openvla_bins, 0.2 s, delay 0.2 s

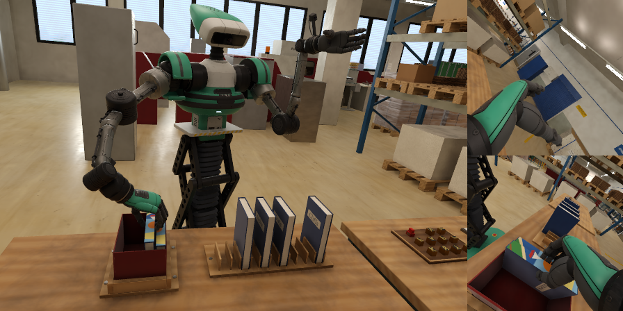R -245 196 890, -4 85 52, 94 -14 30, 24, tips 15 26 125, 21 65 126, 4 64 125, -13 62 122, -28 60 109. L 361 -403 983, -13 20 -97, -99 -5 13, 96, tips 15 12 123, 21 -106 124, 4 -106 125, -13 -107 122, -28 -104 102. Base. Camera 662, 9 -94 -33

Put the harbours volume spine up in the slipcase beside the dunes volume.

128 128 128 128 128 128 92 128 124 128 128 132 128 128 132 128 128 133 128 128 134 128 128 128 128 128 128 128 255 128 128 128 128 128 128 128 128 128 128 128 128 128 128 128 128 128 128
